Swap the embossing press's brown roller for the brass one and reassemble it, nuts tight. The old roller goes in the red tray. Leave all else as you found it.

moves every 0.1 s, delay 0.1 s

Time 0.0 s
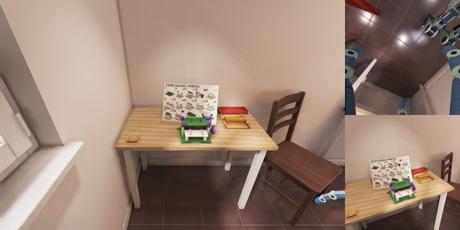C529 R627618307500600500400500495142t500418647i571541647m429541647e566517258 E497530

hold
B502500500
B507499500
B513497499
B520496499
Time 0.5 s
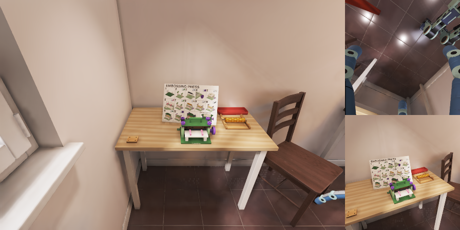C529 R627618307500600500400500495142t500418647i571541647m429541647e566517257 E497530

B527495499
B533494498
B539493498
B543492498
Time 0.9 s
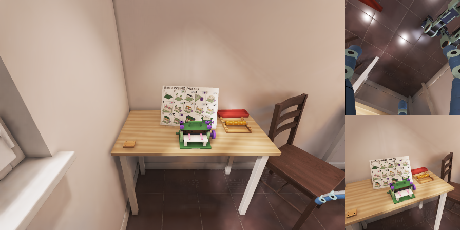C529 R627618307500600500400500495142t500418647i571541647m429541647e566517256 E497530

B549491498
B554491497
B558490497
B561489497
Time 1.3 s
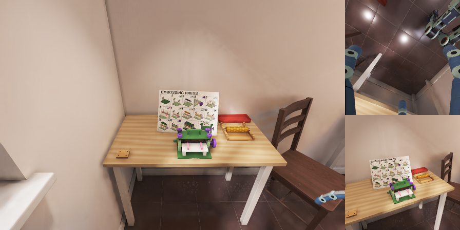C529 R627618307500600500400500495142t500418647i571541647m429541647e565517255 E497530

B564488497
B567488497
B570487496
B570487496
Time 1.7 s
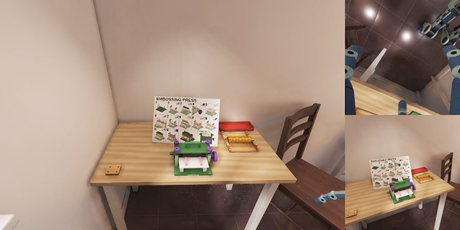C529 R627618307500600500400500495142t500418647i571541647m429541647e565517254 E497530

B571487497
B570488497
B570487496
B569487496
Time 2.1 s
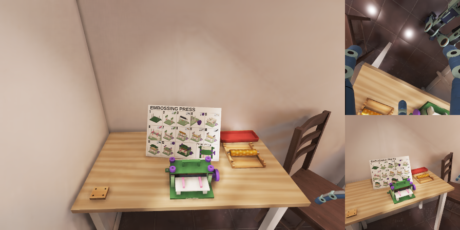C529 R627618307500600500400500495142t500418647i571541647m429541647e565517254 E497530

B567488497
B565489497
B562489497
B558489497
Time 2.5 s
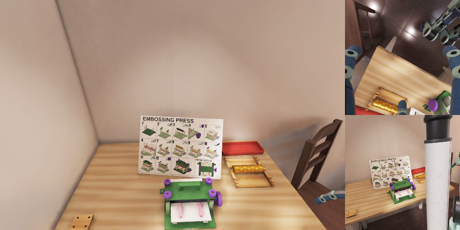C529 R627618307500600500400500495142t500418647i571541647m429541647e566517254 E497530

B553490498
B549491498
B544492498
B539493498
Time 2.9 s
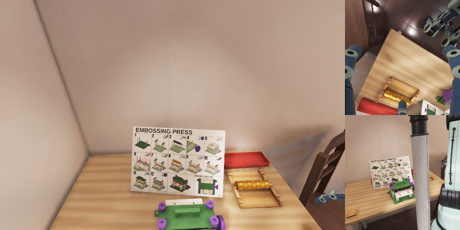C529 R627618307500600500400500495142t500418647i571541647m429541647e566517255 E497530

B532494498
B526495498
B520497499
B513498500
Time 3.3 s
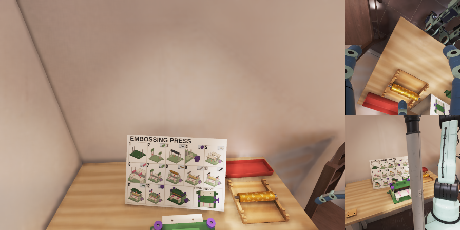C529 R627618307500600500400500495142t500418647i571541647m429541647e566517256 E497530

B507499500
hold
hold
hold
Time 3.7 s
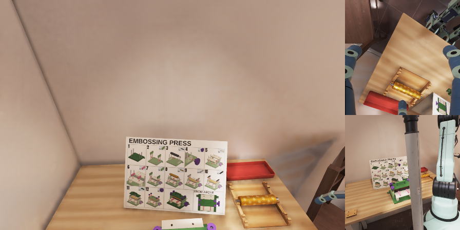C529 R627618307500600500400500495142t500418647i571541647m429541647e566517258 E497530

hold
hold
E494510
E478535
E458567
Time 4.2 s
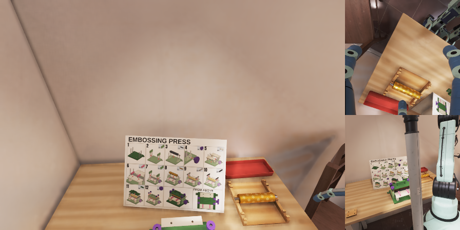C531 R626618309500600500400500493142t500418647i571541647m429541647e565516259 E496531

E442591
E438598
E448582
E468552
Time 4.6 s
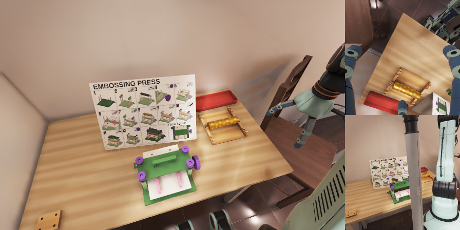C552 R604611340500600500404500471142t500418647i571541647m429541647e557510277 E483553

hold
hold
hold
hold
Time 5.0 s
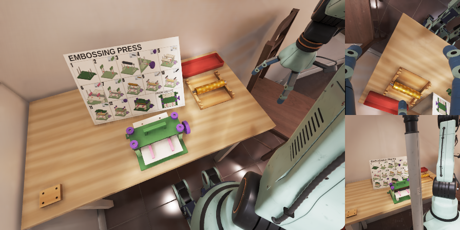C559 R596609350500600500407500463142t500418647i571541647m429541647e553508284 E478560

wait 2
R487501497500516500500t500507500i494497500m506497500
R474501493500531500500t500512500i490494500m510494500
R469501492500537500500t500511500i490494500m510494500
R470501492500537500500t500509499i491495499m509495499
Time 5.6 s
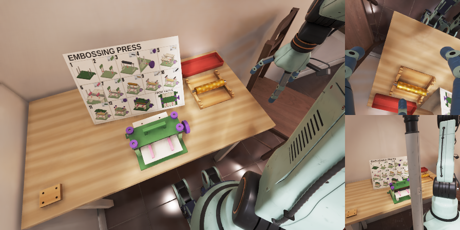C559 R590609349501600500401501485134t500425647i565537647m435537647e551507281 E478560

R471502492500536501500t500506500i491495500m509495500
R470502492500537501500t500505500i490495500m510495500
R469501492500538501500t500505500i490494500m510494500
R470501492500537500500t500507500i490494500m510494500
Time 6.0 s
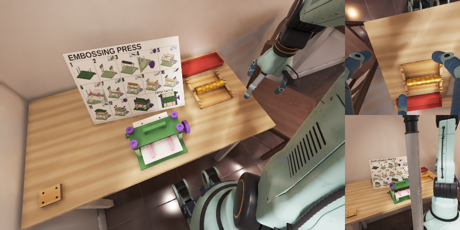C559 R577610345501600500408501540109t500435647i553531647m447531647e547505275 E478560

R470501492500537500500t500508500i490494500m510494500
R470502492500537501500t500508500i490494500m510494500
R471502493500537501500t500508500i490494500m510494500
R471501493499537501500t500509500i490494500m510494500
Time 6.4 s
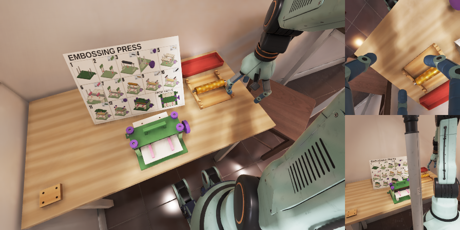C559 R563610342501600500444500583084t500444647i541524647m459524647e544504269 E478560

R470501493500536501500t500509500i489494500m511494500
R470502492500537501500t500511500i491495500m509495500
R470501492500537501500t500512500i495497500m505497500
R471501492500537501500t500512500i497498500m503498500
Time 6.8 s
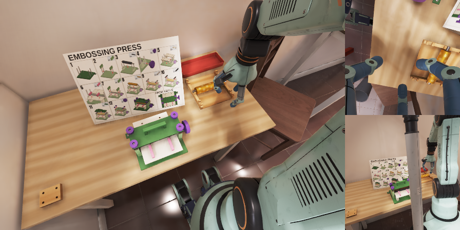C559 R550611339501600500497500600058t500456647i529517647m471517647e544503265 E478560

R470502492500537501500t500504499i494496498m506496498
R470502492500538501500t500516494i477487489m523487489
R471501492500537501500t500505499i495497498m505497498
R470501492500537501500t500515495i486492493m514492493
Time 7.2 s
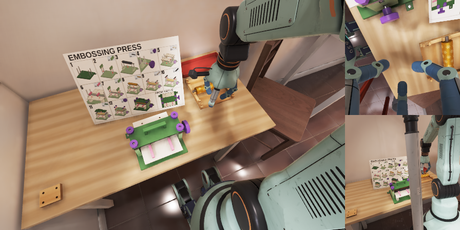C559 R537612336501600500551500586034t500469645i519511644m481511644e545503262 E478560

R470501492500537501500t500496503i513507505m487507505
R470501493500537501500i512507505m488507505
R470502493500538501500
R470502492500538501500
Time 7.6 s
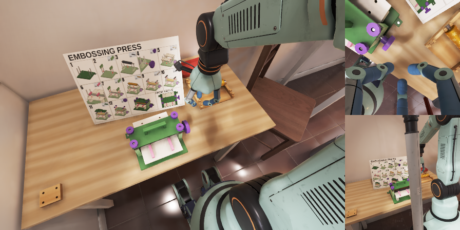C559 R524612332501600500589499546033t500473646i520511645m480511645e546503262 E478560

R470501492500537501500
R471501493500536501500
R472502493499537501500
R474504493499537501500
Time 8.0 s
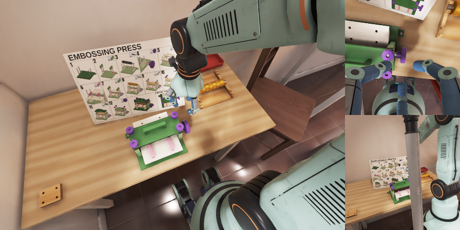C559 R510613329500600501600500491043t500470647i525515647m475515647e546503265 E478560

R482508495500537500500
R491512498500535500500
R497509499500522501500
hold
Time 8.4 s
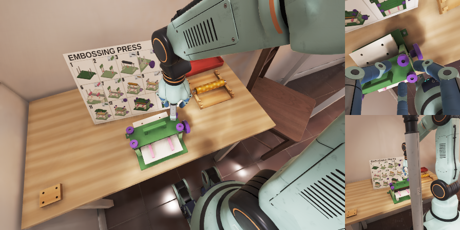C559 R502616327501600500580500440043t500470647i525515647m475515647e543504269 E478560

hold
hold
R502500502
R504503503
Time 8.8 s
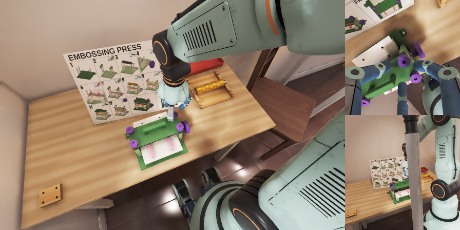C559 R502617327500600500576500435043t500470647i525515647m475515647e543504269 E478560

R503515502
R501526501t500506500i495497500m505497500
R500524501t500512500i489494500m511494500
R500516500t500512500i489494500m511494500
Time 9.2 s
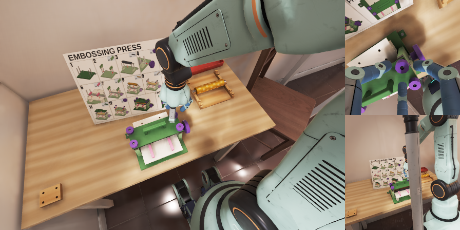C559 R503623328500600500576500435041t500472647i525514647m475514647e541505272 E478560

R500508500t500503499i496498498m504498498
Rt500505497i492496495m508495495
Rt500509495i488493493m513492492
R500500500t500511495i486492493m515491492
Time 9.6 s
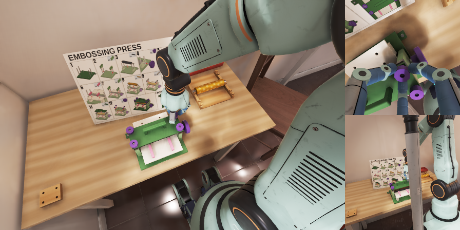C559 R503628328500600500576500435024t500481646i517510646m482510646e539506275 E478560

hold
hold
R500499500500475499500
R500499500500451499500
R500500499500443500500
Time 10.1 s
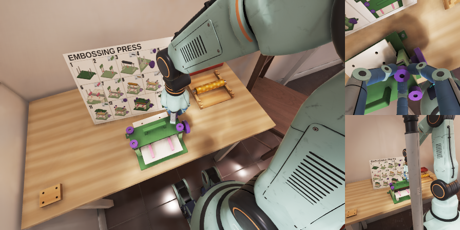C559 R503628328500600500585500447021t500482645i515509645m483509646e539506275 E478560

R501499499500443500500
R501499499500442500500
R501500499500442500500
R501500499500442500500
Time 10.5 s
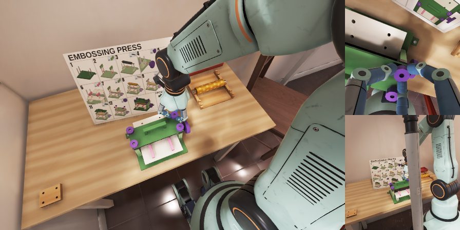C559 R503628328500600500595500531021t500481646i516509645m483509645e539505275 E478560

R501499499500441500500
R501499499500442500500
R502500500500443500500
R502500500500442500500
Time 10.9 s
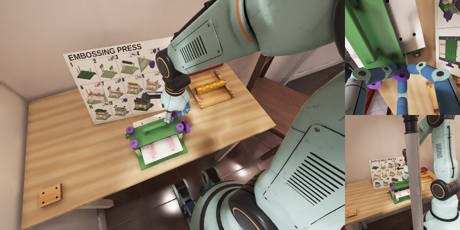C559 R503628328500600501536499593021t500481646i516509646m484509645e540505275 E478560

R502499500501442499500
R502499500501441499500
R502500500500442500500
R502500500500442500500
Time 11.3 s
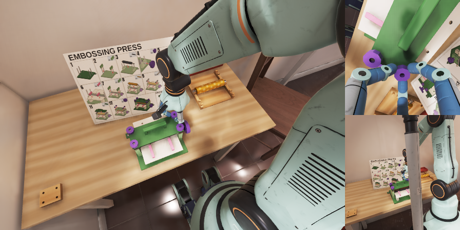C559 R503628328500600501451499587021t500481645i517509646m484510645e540505274 E478560

R502499501500442499500
R501500501500442499500i485493492m512491493
R501500501500442500500
R501500500501441500500t500511495i488489492
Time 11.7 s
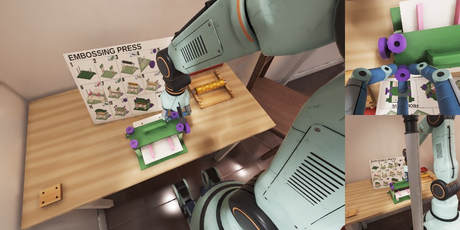C559 R503628328499600500402499519021t500482645i514511646m484510645e540505275 E478560

R501499501501442500500
R501499501501442500500
R501500501501442500500
R501500501501442499500t500510495i488488493m513491493
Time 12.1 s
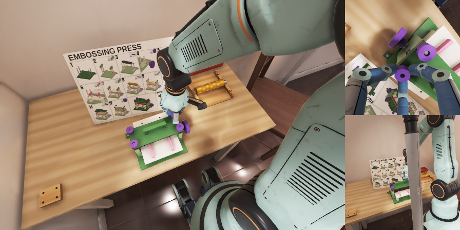C559 R503628328499600500424499435021t500482645i515511645m484510646e540505275 E478560

R500499501501443499500
R500499501500442500500
R500499501500446500500t500508497i491491495m510493495
R500499501500466500500t500503499i497497499m504498499
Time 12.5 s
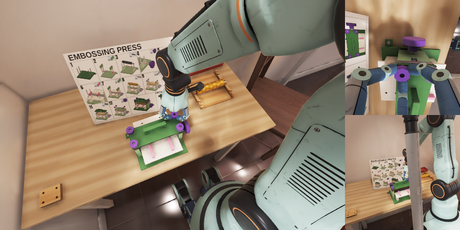C559 R503627328500600500502500400021t500481645i515510646m483510646e539505275 E478560

R500499501500487500500t500499500i501501500m499501500
Rt500497500i503502500m498502500
R500499500501505500500t500496499i504502499m497502499
R500497500501526500500t500497500
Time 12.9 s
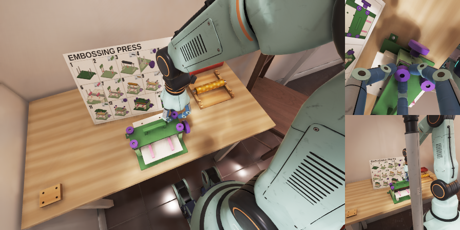C559 R503627328500600500532500405025t500480646i516512646m482511646e539505275 E478560

R500496499500548500500m497501500
R500497499499557500500m497500500
R500499500500559500500t500499500i502500500
R500500501500559500500t500498500i502500501
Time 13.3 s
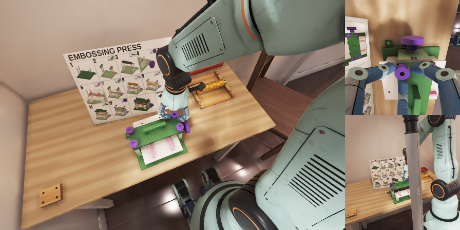C559 R503626328500600500473500404031t500477646i519513645m479512646e540505274 E478560

R500500500500558500500t500498501i503500501m499501501
R500500500500558500500t500498501
R500500500500559500500
R500502500499559501500
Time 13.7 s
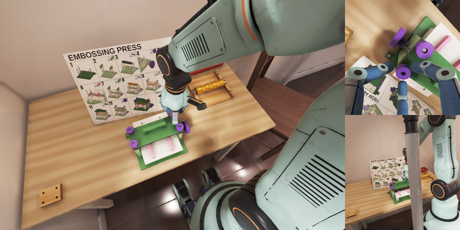C559 R503626328500600501408500460036t500474646i522513646m477513647e540505273 E478560

R500503500500559501500t500505500i496497500m505497500
R500503500500558500500i492495500m509495500
R499503500500554500500t500505500i497500501m505497500
R499502500500534500500t500505500i501503500m505497500
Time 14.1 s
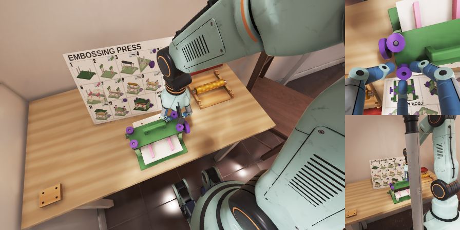C559 R503627328500600501412499547028t500478647i520510646m481511647e540505274 E478560

Rt500505500m500499499
Rt500503498i493497497m506496497
R500501500t500507496i487492495m512493494
Rt500510495i484490493m516491492
